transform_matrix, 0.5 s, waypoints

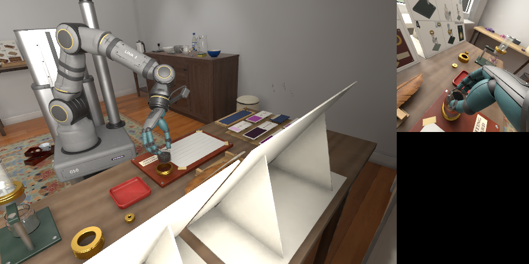R 456 212 833, 37 12 -92, 31 -95 0, 25, tips 13 19 104, 18 57 106, 3 57 105. Base. Camera 967 54 1144, -78 42 -45, 50 87 -5
matrix: 0.876 0.308 0.371 0.456 0.282 -0.951 0.124 0.212 0.391 -0.004 -0.920 0.833; gripper: 0.025; thumb: 0.013 0.019 0.104; index: 0.018 0.057 0.106; middle: 0.003 0.057 0.105
base: 0.000 0.000 0.000

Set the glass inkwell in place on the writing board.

matrix: 0.886 0.308 0.346 0.456 0.291 -0.951 0.101 0.211 0.360 0.011 -0.933 0.824; gripper: 0.011; thumb: 0.014 0.036 0.100; index: 0.017 0.045 0.102; middle: 0.004 0.051 0.103
